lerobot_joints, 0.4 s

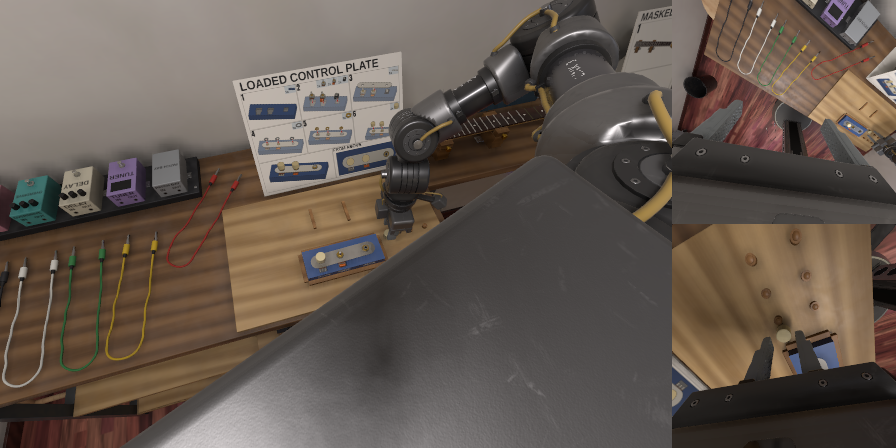R joints 74 57 -121 117 -52 -27 -98, 338 -370 56, 0 1 -100, -88 48 0, 32. L joints 133 20 -130 82 -75 43 143, 576 261 500, 0 0 -100, 0 -100 0, 110. Torso joints 918. Head -36 60. Camera 104 -39 747, 40 -29 -87, -58 -81 0
{"right_j1.pos": 73.9, "right_j2.pos": 56.6, "right_j3.pos": -121.0, "right_j4.pos": 117.0, "right_j5.pos": -52.0, "right_j6.pos": -26.5, "right_j7.pos": -97.7, "right_grip.pos": 29, "left_j1.pos": 133.4, "left_j2.pos": 20.1, "left_j3.pos": -130.3, "left_j4.pos": 81.7, "left_j5.pos": -74.6, "left_j6.pos": 42.9, "left_j7.pos": 142.8, "left_grip.pos": 100, "t1.pos": 918.5, "pan.pos": -35.6, "tilt.pos": 60.2}

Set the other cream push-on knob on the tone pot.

{"right_j1.pos": 73.4, "right_j2.pos": 56.3, "right_j3.pos": -121.0, "right_j4.pos": 116.5, "right_j5.pos": -51.5, "right_j6.pos": -26.6, "right_j7.pos": -98.0, "right_grip.pos": 29, "left_j1.pos": 133.5, "left_j2.pos": 20.1, "left_j3.pos": -130.3, "left_j4.pos": 81.8, "left_j5.pos": -74.6, "left_j6.pos": 42.8, "left_j7.pos": 142.9, "left_grip.pos": 100, "t1.pos": 918.3, "pan.pos": -35.6, "tilt.pos": 60.2}
